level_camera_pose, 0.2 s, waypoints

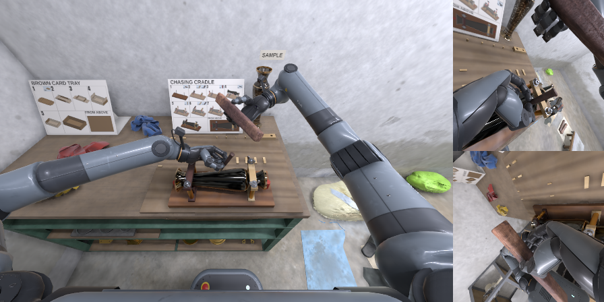R 18 277 457, -73 -42 -54, -42 90 -12, 30, tips 16 24 123, 26 72 125, 6 70 124, -14 64 121. L -3 421 321, 80 30 -51, -38 -40 -84, 0, tips 18 -34 108, 24 -52 109, 6 -45 64, -14 -43 57. Base. Head 0 47. Camera 603, 0 73 68, 100 0 0
R505569364427458446458590488030t500500500i500500500m500500500r500500500 L499605330580530449462460416000t500500500i500500500m500500500r500500500 B500500500 E500500

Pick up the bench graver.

R503569364425460447459591489015t504528491i499480495m500492498r500495498 L498605330581531449462462416000t503486494i499518483
